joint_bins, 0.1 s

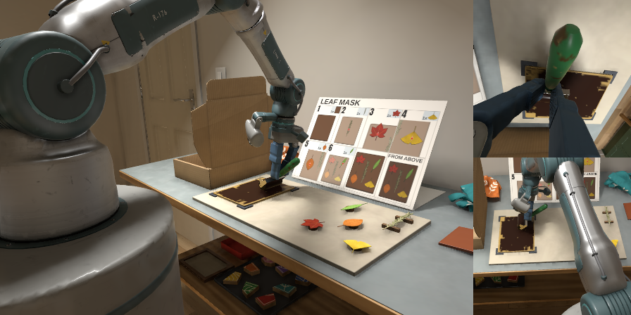R joints 3 59 74 11 50 -72, 689 4 867, -5 15 -99, -88 46 11, 13. Torso joints 243. Base. Camera -199 -444 1176, 81 54 -25, 54 -84 -6

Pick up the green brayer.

124 130 123 128 130 132 10 128 128 128 128
